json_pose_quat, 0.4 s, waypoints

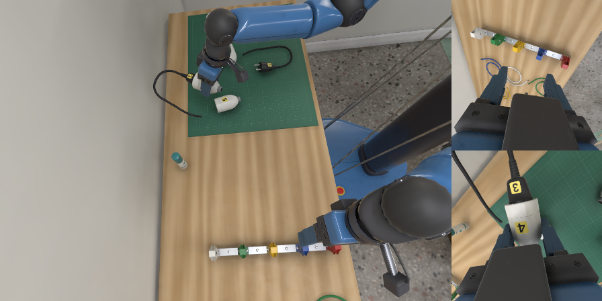R 637 -114 128, 26 -4 -97, -51 -85 -10, 49. L 426 347 210, 31 13 -94, -95 3 -31, 66. Base. Camera 572 339 752, 5 -35 -93, -99 9 -9
{"right": {"position": [0.637, -0.114, 0.128], "rotation": [0.014, -0.954, 0.270, -0.131], "gripper": 0.049}, "left": {"position": [0.426, 0.347, 0.210], "rotation": [0.157, -0.695, 0.699, -0.062], "gripper": 0.066}, "base": [0.000, 0.000, 0.000]}

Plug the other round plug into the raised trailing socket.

{"right": {"position": [0.665, -0.200, 0.124], "rotation": [0.012, -0.859, 0.494, -0.134], "gripper": 0.039}}
